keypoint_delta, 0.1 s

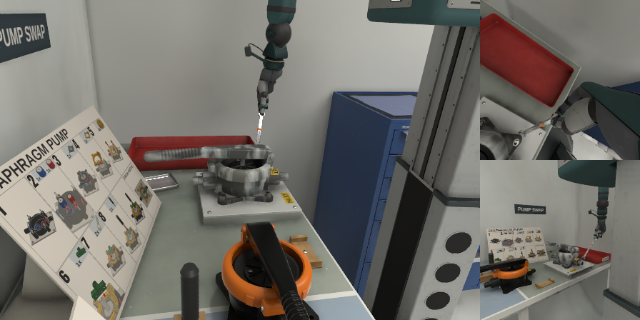R 82 279 1045, -5 84 -54, -6 54 84, 0, tips 16 42 123, 17 52 124, 7 45 62. Base. Camera 478, 2 39 92, 100 -4 0

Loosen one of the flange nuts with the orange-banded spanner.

R500500502500500499500500499t503520491i503483492m500500500 B500500500
